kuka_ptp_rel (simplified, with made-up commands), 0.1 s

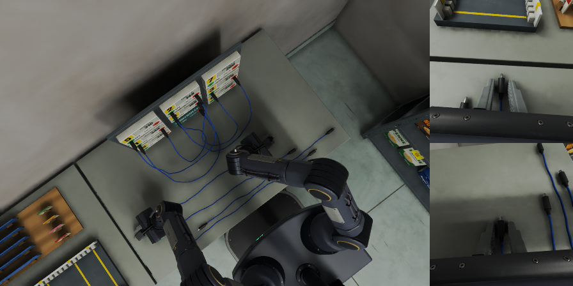R joints -28 48 -6 96 -53 80 145, 459 -184 16, 0 -71 -71, -100 0 0, 22. L joints -16 37 -26 104 -65 56 128, 466 404 16, 2 71 -71, 100 -4 0, 22. Torso joints 445. Base. Camera 435 59 1260, 11 -6 -99, -60 -80 -2

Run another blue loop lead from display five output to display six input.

R: PTP_REL {A1 0.01, A2 -0.03, A3 0.02, A4 0.04, A5 0.02, A6 -0.15, A7 0.11}
L: PTP_REL {A1 -0.01, A2 0.04, A3 0.01, A4 -0.08, A5 0.06, A6 0.08, A7 -0.04}
L: GRIP(22.3)
